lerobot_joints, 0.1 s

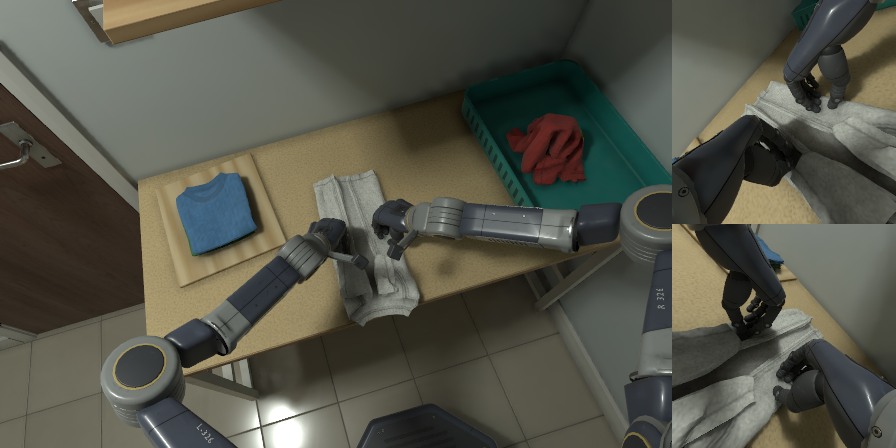R joints 25 87 -115 76 72 -31 41, 588 -45 818, -3 8 -100, 89 46 1, 11, tips 15 34 124, 21 60 125, 4 60 125, -13 61 122, -28 63 109. L joints 29 86 -113 77 72 -32 37, 589 67 817, -3 -8 -100, -89 45 -1, 0, tips 16 -43 121, 21 -55 124, 4 -57 124, -13 -55 121, -28 -57 110. Torso joints 535. Base. Camera 201 97 1687, 47 -4 -88, -25 -96 -9
{"right_j1.pos": 24.8, "right_j2.pos": 87.2, "right_j3.pos": -114.6, "right_j4.pos": 76.5, "right_j5.pos": 71.6, "right_j6.pos": -30.9, "right_j7.pos": 40.8, "right_grip.pos": 11, "right_thumb_x.pos": 15.0, "right_thumb_y.pos": 34.4, "right_thumb_z.pos": 124.0, "right_index_x.pos": 20.7, "right_index_y.pos": 60.2, "right_index_z.pos": 125.4, "right_middle_x.pos": 3.9, "right_middle_y.pos": 60.4, "right_middle_z.pos": 124.7, "right_ring_x.pos": -12.5, "right_ring_y.pos": 61.4, "right_ring_z.pos": 121.7, "right_little_x.pos": -27.9, "right_little_y.pos": 63.5, "right_little_z.pos": 109.2, "left_j1.pos": 28.9, "left_j2.pos": 85.6, "left_j3.pos": -112.5, "left_j4.pos": 77.3, "left_j5.pos": 71.9, "left_j6.pos": -31.7, "left_j7.pos": 36.6, "left_grip.pos": 0, "left_thumb_x.pos": 15.6, "left_thumb_y.pos": -43.1, "left_thumb_z.pos": 121.4, "left_index_x.pos": 21.0, "left_index_y.pos": -54.8, "left_index_z.pos": 124.0, "left_middle_x.pos": 4.2, "left_middle_y.pos": -57.1, "left_middle_z.pos": 123.8, "left_ring_x.pos": -12.6, "left_ring_y.pos": -54.7, "left_ring_z.pos": 121.4, "left_little_x.pos": -27.5, "left_little_y.pos": -56.8, "left_little_z.pos": 109.5, "t1.pos": 535.3, "forward.pos": 0.0, "left.pos": 0.0, "turn_left.pos": 0.0}

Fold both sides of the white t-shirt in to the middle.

{"right_j1.pos": 24.8, "right_j2.pos": 87.2, "right_j3.pos": -114.7, "right_j4.pos": 76.4, "right_j5.pos": 71.8, "right_j6.pos": -30.9, "right_j7.pos": 40.7, "right_grip.pos": 16, "right_thumb_x.pos": 14.9, "right_thumb_y.pos": 30.8, "right_thumb_z.pos": 124.3, "right_index_x.pos": 20.7, "right_index_y.pos": 61.1, "right_index_z.pos": 125.6, "right_middle_x.pos": 3.9, "right_middle_y.pos": 61.1, "right_middle_z.pos": 125.1, "right_ring_x.pos": -12.6, "right_ring_y.pos": 61.9, "right_ring_z.pos": 121.7, "right_little_x.pos": -27.8, "right_little_y.pos": 63.9, "right_little_z.pos": 109.3, "left_j1.pos": 29.1, "left_j2.pos": 85.5, "left_j3.pos": -112.6, "left_j4.pos": 77.4, "left_j5.pos": 72.0, "left_j6.pos": -31.7, "left_j7.pos": 36.4, "left_grip.pos": 3, "left_thumb_x.pos": 15.7, "left_thumb_y.pos": -38.1, "left_thumb_z.pos": 123.4, "left_index_x.pos": 21.0, "left_index_y.pos": -55.8, "left_index_z.pos": 125.0, "left_middle_x.pos": 4.2, "left_middle_y.pos": -57.1, "left_middle_z.pos": 124.8, "left_ring_x.pos": -12.6, "left_ring_y.pos": -52.7, "left_ring_z.pos": 121.4, "left_little_x.pos": -27.5, "left_little_y.pos": -54.8, "left_little_z.pos": 109.5, "t1.pos": 535.1, "forward.pos": 0.0, "left.pos": 0.0, "turn_left.pos": 0.0}
